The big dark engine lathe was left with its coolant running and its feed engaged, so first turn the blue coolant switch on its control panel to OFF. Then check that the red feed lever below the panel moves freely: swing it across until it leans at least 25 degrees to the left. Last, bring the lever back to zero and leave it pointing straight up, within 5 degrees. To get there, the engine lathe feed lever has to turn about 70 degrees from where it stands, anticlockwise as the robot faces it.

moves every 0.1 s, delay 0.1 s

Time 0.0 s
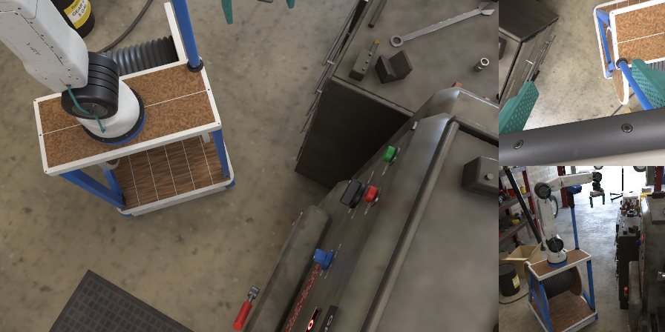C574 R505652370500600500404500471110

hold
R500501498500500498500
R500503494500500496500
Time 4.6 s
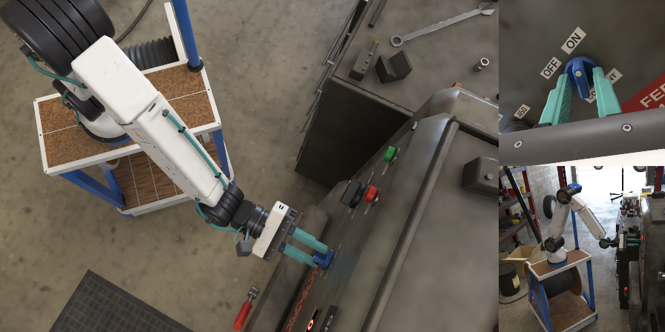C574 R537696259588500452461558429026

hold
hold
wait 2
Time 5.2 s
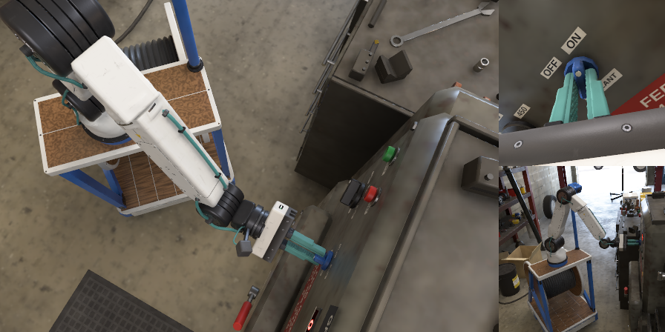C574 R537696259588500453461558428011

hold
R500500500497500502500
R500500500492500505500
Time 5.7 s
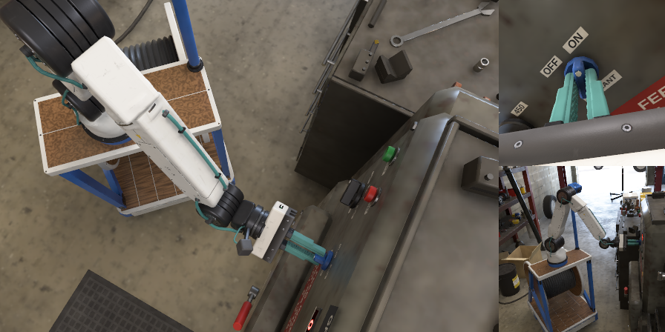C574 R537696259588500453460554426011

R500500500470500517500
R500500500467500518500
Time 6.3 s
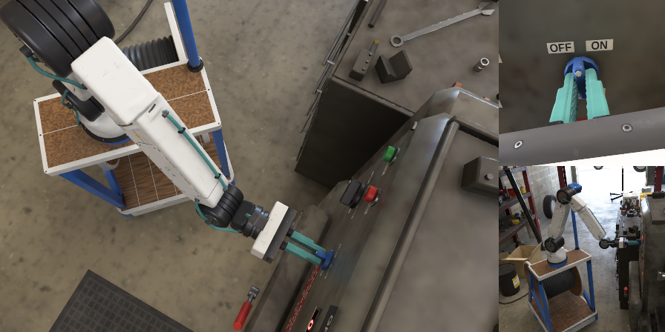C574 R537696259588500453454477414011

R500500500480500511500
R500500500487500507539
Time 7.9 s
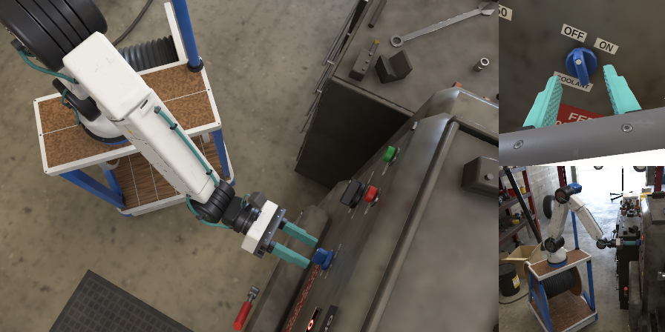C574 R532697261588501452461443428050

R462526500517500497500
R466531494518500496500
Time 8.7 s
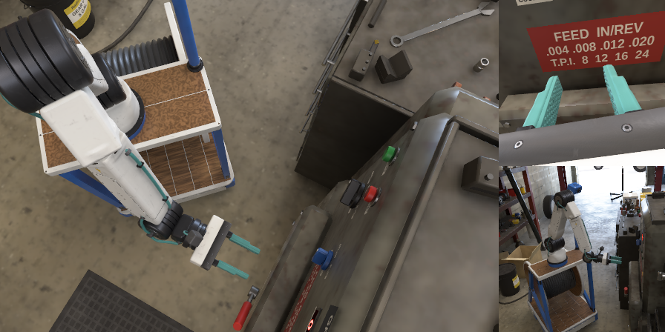C574 R502724256589516457457493410050

R480537481518500496500
R482538480518500496500
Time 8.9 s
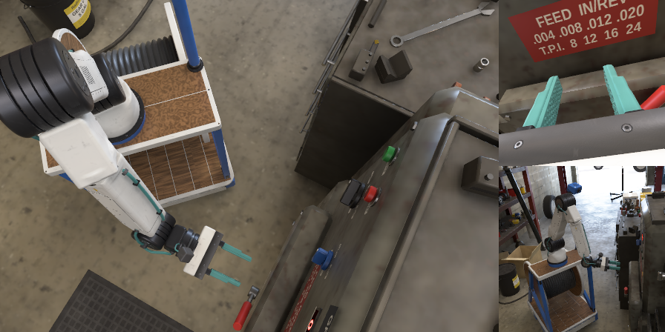C574 R498730253589518459458504410050

R483538480519500497500
R484538479519500497500
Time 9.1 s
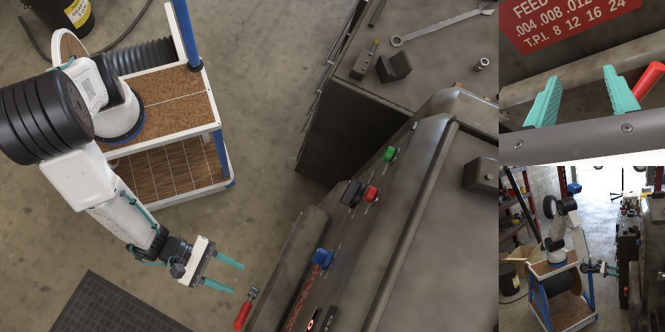C574 R494739248590521462458518411050

R484537479518500497500
R486535480517500497500
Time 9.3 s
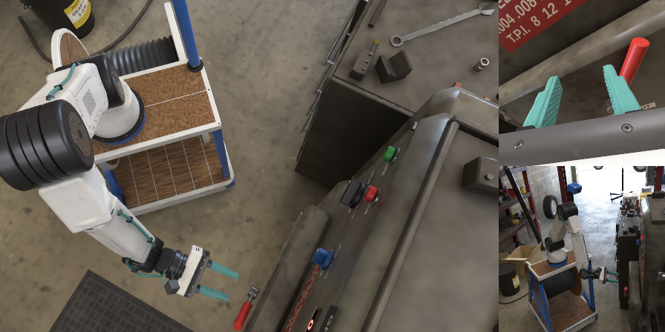C574 R489749243591525466459535416050

R488532481516500497500
R491524486512500498500
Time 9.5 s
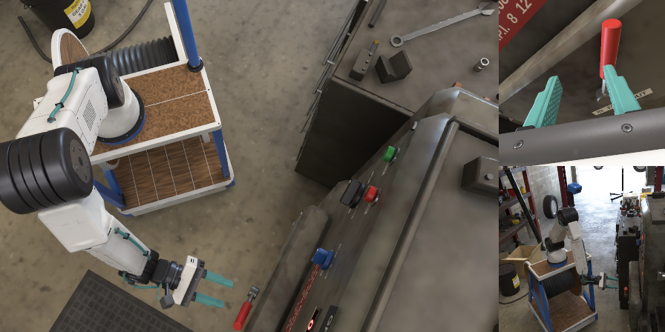C574 R486757238591527470460547421050

R494515491507500499500
R497506495503501499500
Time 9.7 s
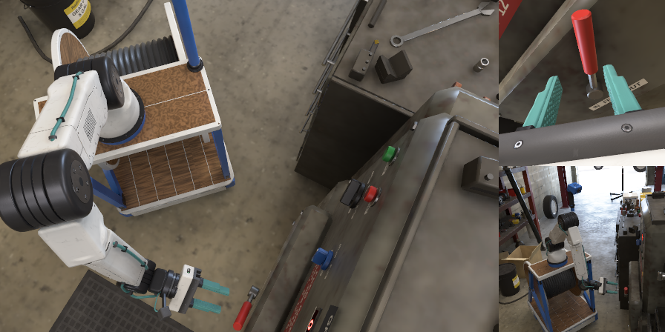C574 R484763235592528473461556426050

hold
R501499501500500500500
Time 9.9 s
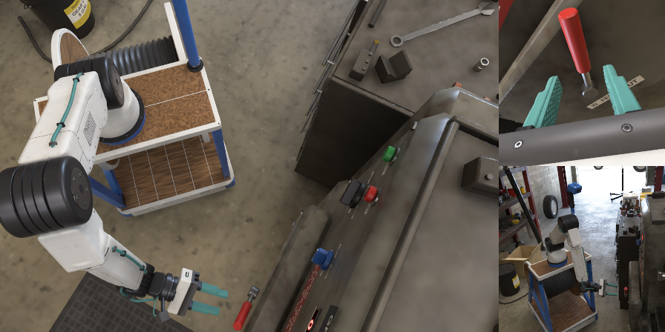C574 R483765233592528473461558428050

hold
R501500500
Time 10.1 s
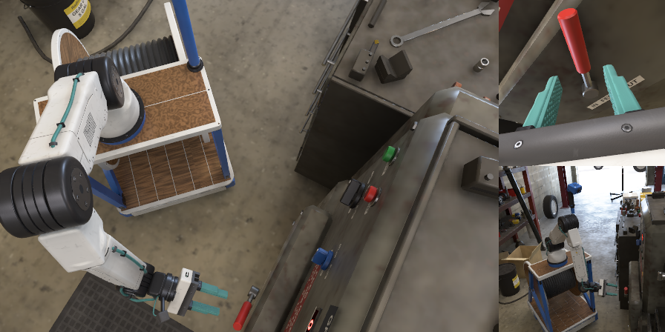C574 R483765234592528473461558428050

R505500497
R512499494
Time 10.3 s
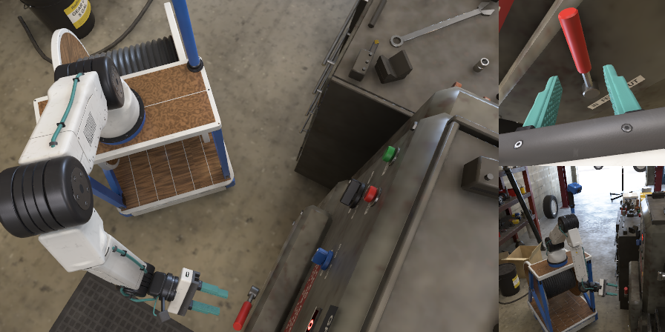C574 R483765234592528473461558428050

R521499489
R527499485499500501500
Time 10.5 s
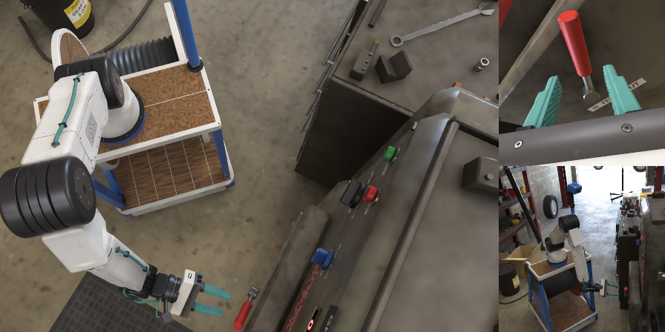C574 R486765232592528473462558428050

R526499486
R520500490500500500460
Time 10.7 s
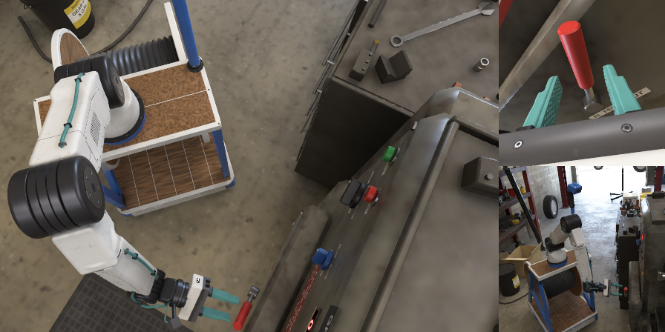C574 R492764229592528473461557428050

R511500494500500500460
R504500498500500500460
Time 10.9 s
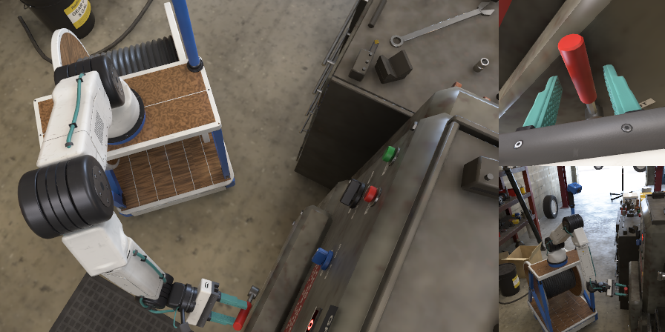C574 R497764227592528473461557428050

hold
R500500500
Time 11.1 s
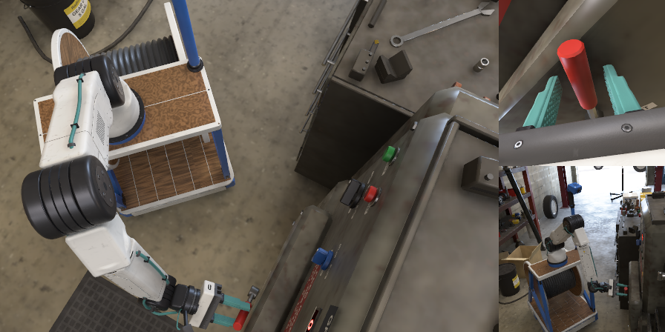C574 R498764226592528473461557428050

R500499500500500500468
hold
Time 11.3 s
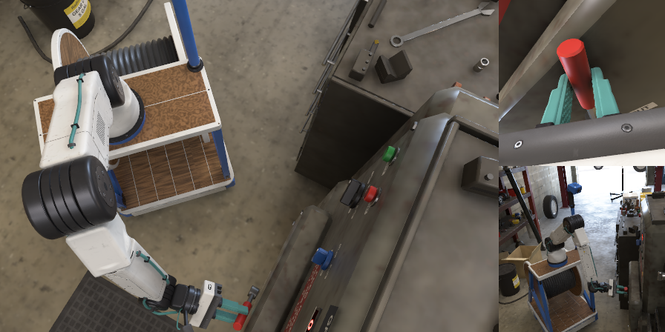C574 R498764226592528473461557428023

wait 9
R501497502497500501500
R502495504494500503500
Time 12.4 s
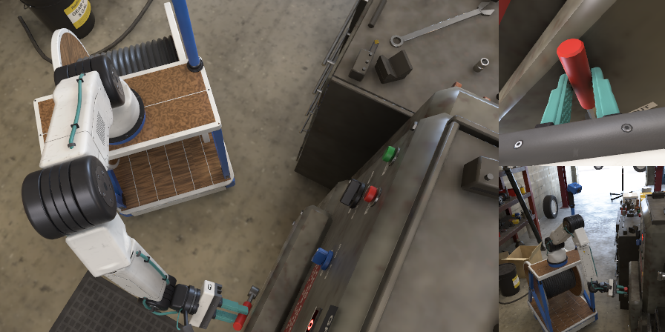C574 R498764226592528473461557428023

R505493509489500506500
R506491512485500507500
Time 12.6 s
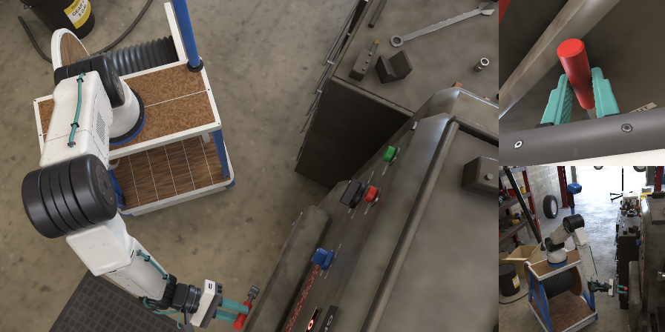C574 R498764227591529472460555426023

R508491514484500508500
R508492515483500509500
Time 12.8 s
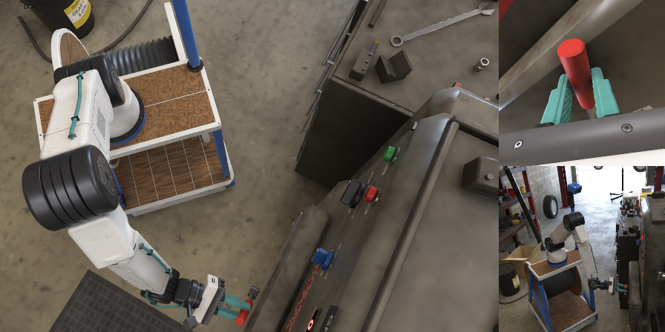C574 R499763229590531469457544421024

R509493516483499509500
R509494516483499509500
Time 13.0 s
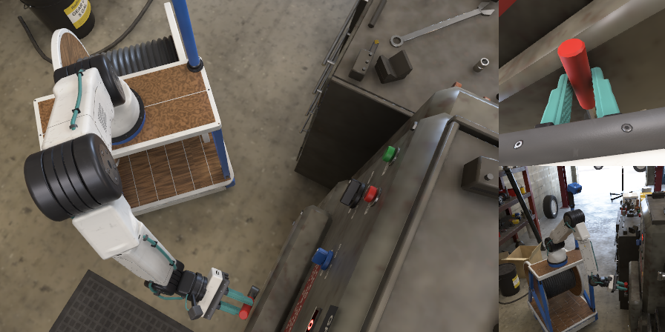C574 R501761232587533464454531417024

R509496517483499509500
R510497517482499509500
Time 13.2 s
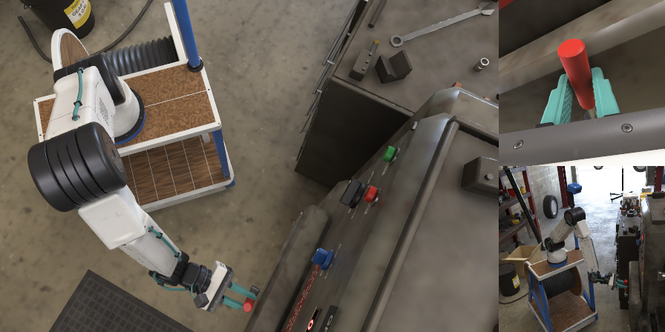C574 R502760235585534460452518414024

R510499517482498509500
R510500517483498509500
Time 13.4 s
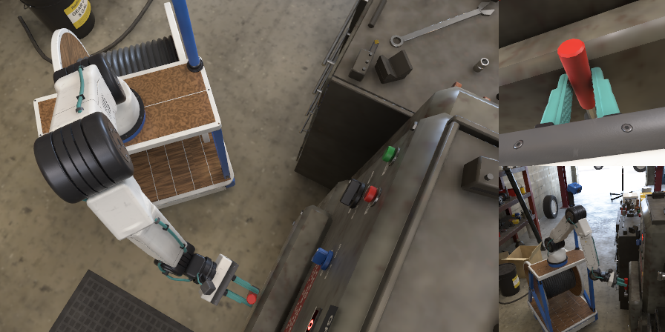C574 R504760238583534455451504413024

R510501517483499510500
R510503518482499510500
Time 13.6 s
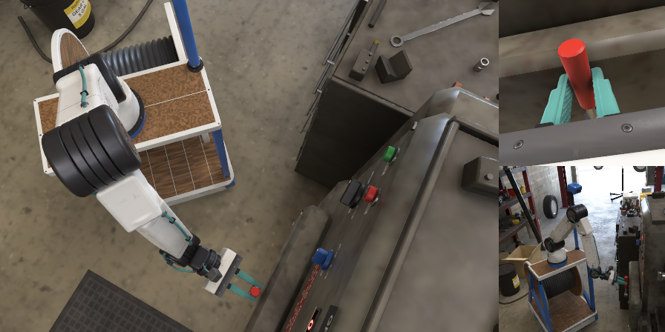C574 R506760241581534451452490413024

R510504517482498510500
R509506516483498510500
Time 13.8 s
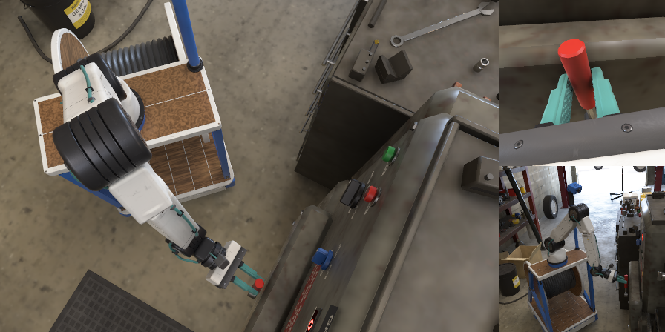C574 R507760245578533447453476415024

R509507515483499510500
R508507514484499510500
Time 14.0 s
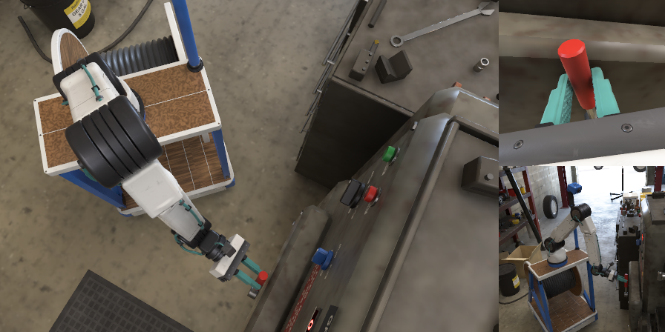C574 R509761248576531443455463419024

R507507511488499508500
R505505507492498505500
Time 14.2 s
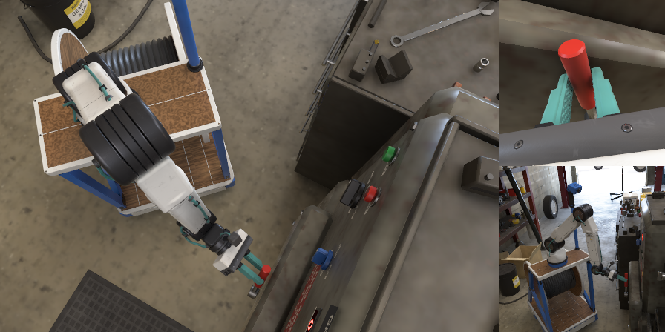C574 R511763250574529439457451424024

R503503504
R502502502498499502500
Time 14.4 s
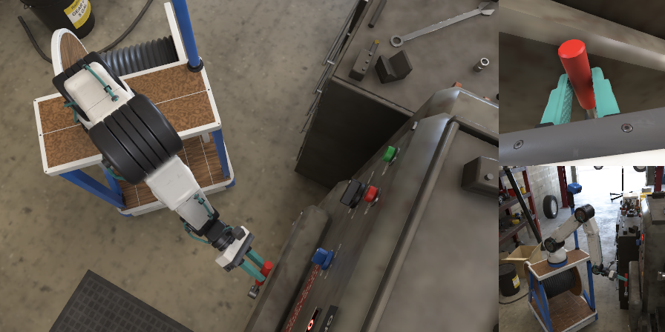C574 R511763252573528438459446427024

hold
hold
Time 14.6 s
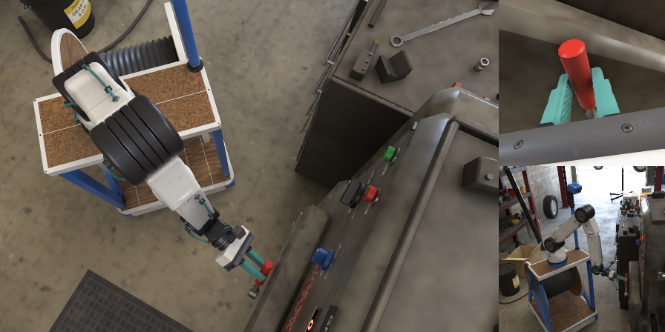C574 R511764252573528438460445427024

R501500500501499500500
R500498498504499499500
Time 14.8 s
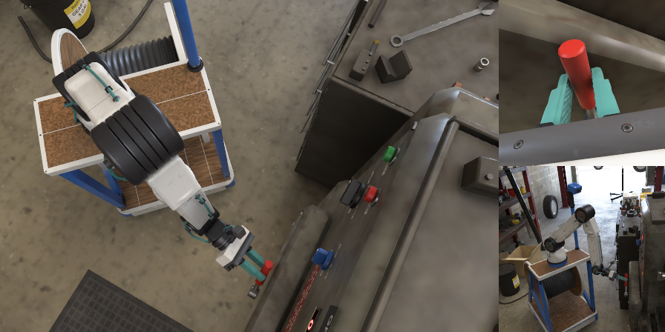C574 R511764252573528438460444427024

R497496493509499496500
R495493488514500492500
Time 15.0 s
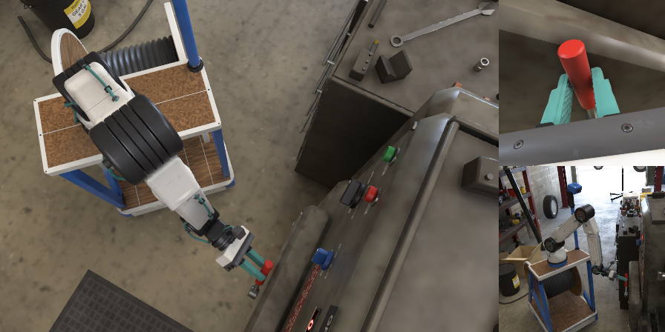C574 R511764252574528439460445426024

R493492486516500491500
R493492484516501490500
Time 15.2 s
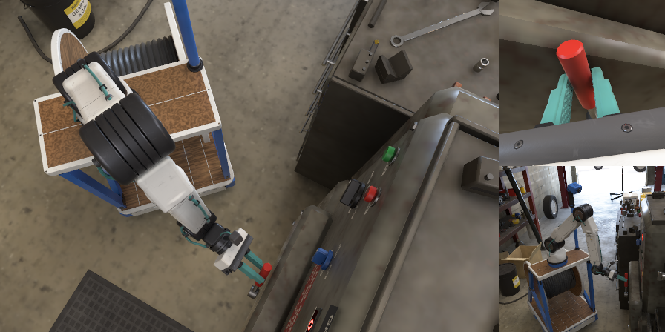C574 R510762250576531443458455421024

R492493483517501490500
R492495483517501490500
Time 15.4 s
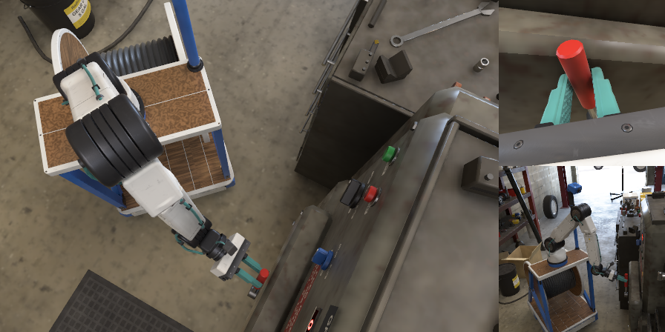C574 R509761247578533446456467416024

R492496484516501491500
R493497485515501492500
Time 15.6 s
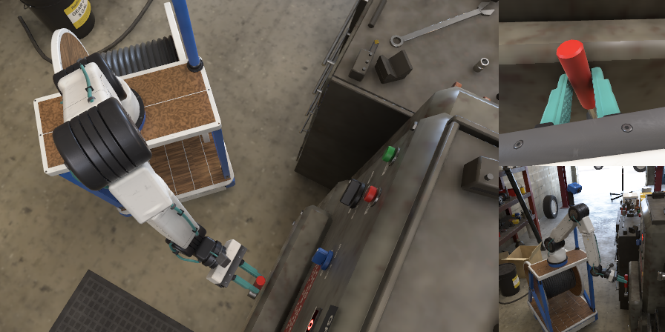C574 R507760244580534451455481413024

R494498487512502493500
R496499491508502495526
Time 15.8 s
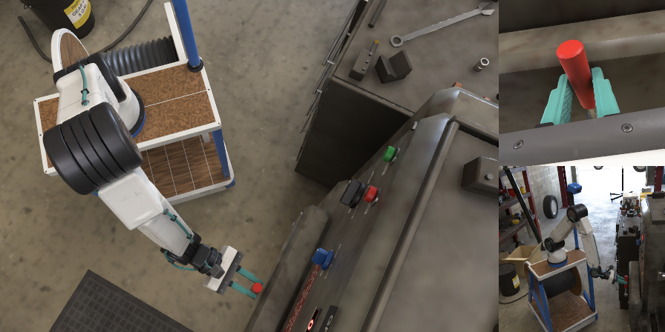C574 R506760242582535454454490412024

R498499495
R499500497502501499500
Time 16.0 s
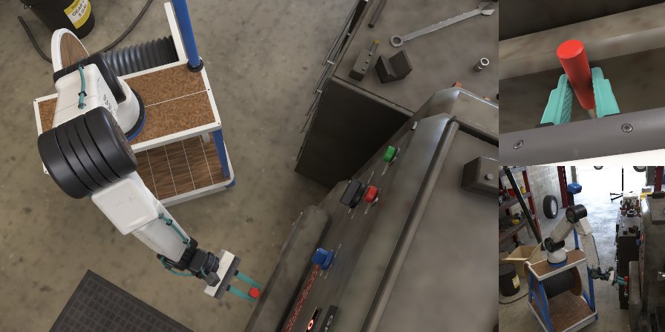C574 R505759240583535456453499412024

hold
hold
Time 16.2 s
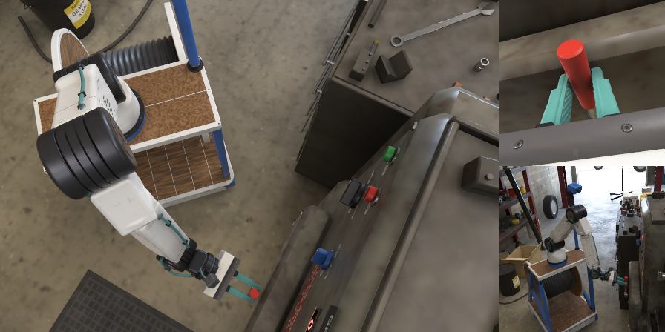C574 R505759240583535456453500412024

hold
hold
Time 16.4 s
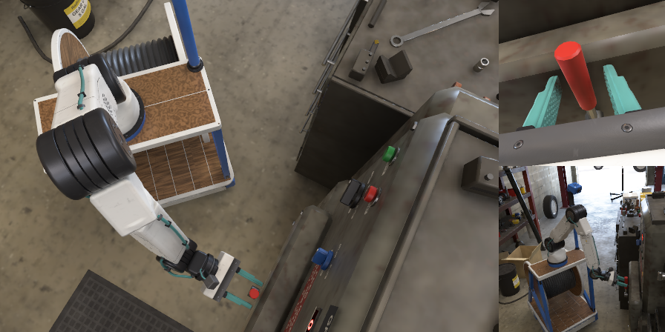C574 R505759239583534456453501412050

hold
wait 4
R494500504
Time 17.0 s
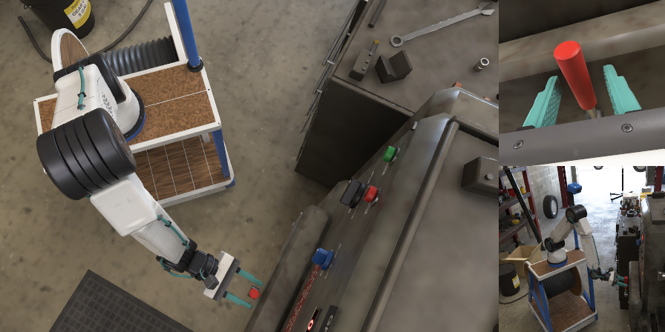C574 R505759239583535456453501412050

R485500509
R473498515
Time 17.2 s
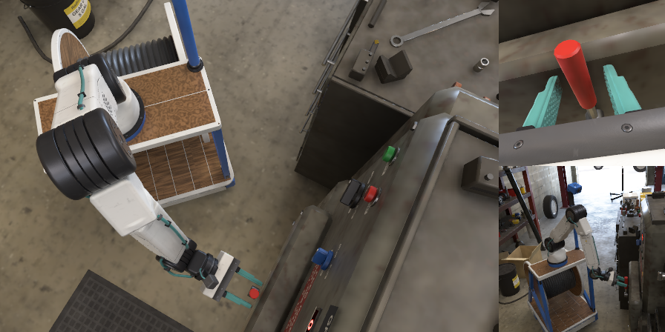C574 R504760239583535456453501412050

R463496520
R458494522
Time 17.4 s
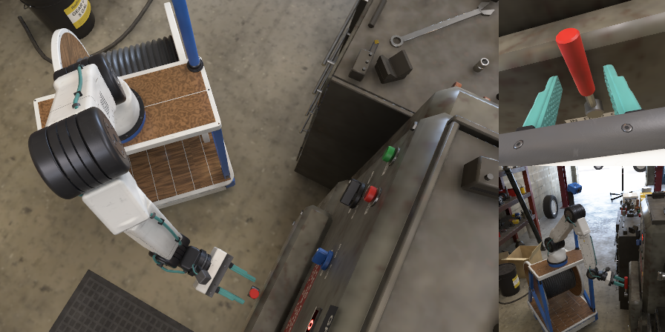C574 R498759243583535456453501412050

R460493522
R470493517
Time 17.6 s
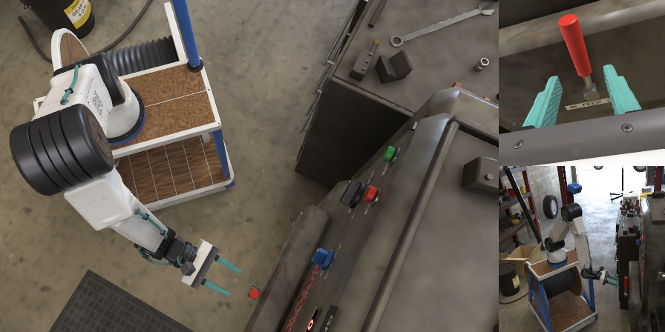C574 R491758246583535456452501412050

R482495510
R492498504
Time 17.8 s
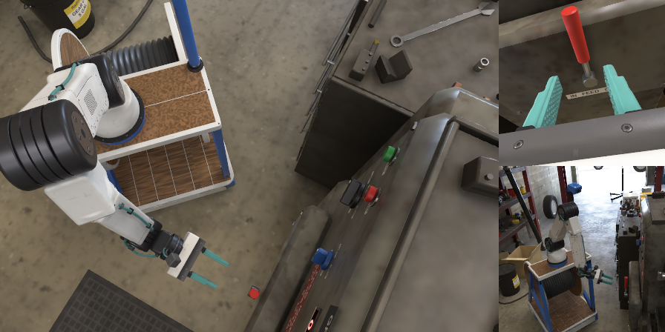C574 R481756252583535456452501412050

hold
R500500501
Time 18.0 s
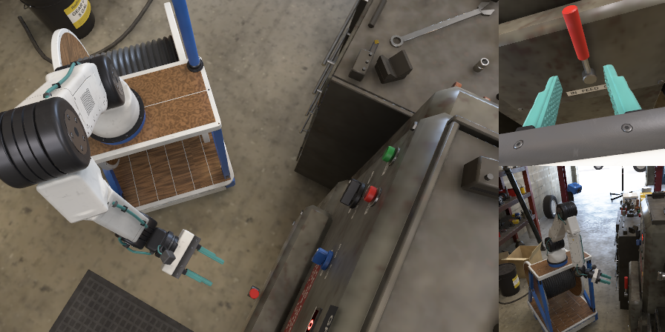C574 R480756253583534456453501412050

hold
hold
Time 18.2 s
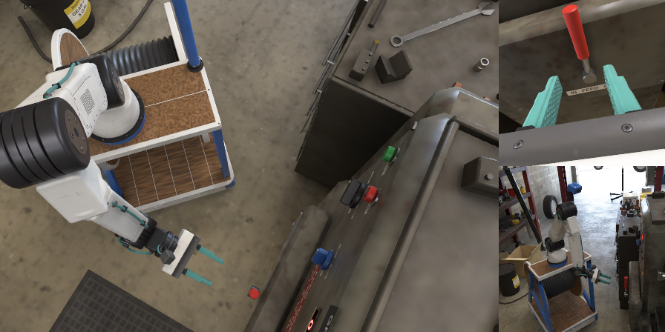C574 R479756253583535456453501412050

hold
hold
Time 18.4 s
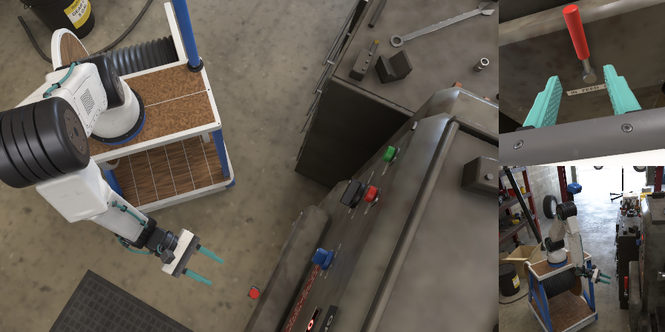C574 R479756253583535456453501412050

hold
hold
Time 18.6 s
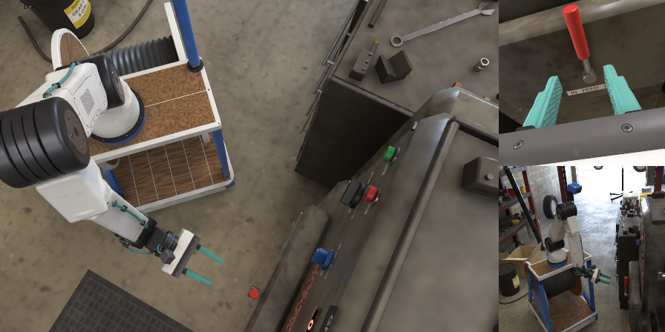C574 R479756253583535456453501412050

hold
hold
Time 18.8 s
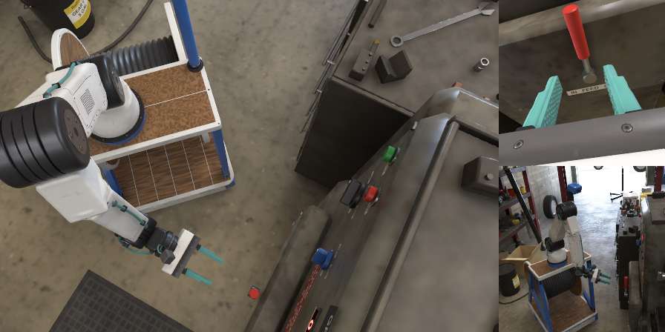C574 R479756253583535456453501412050

done
